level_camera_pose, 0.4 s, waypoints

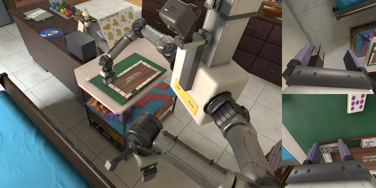R -211 979 1080, 0 100 0, 66 1 75, 52. L 23 587 271, 0 100 0, -37 0 93, 94. Base. Camera 1010, 2 72 70, 100 -3 0
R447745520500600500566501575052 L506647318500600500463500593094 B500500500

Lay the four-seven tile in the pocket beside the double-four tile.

R448744520500600500566500575047
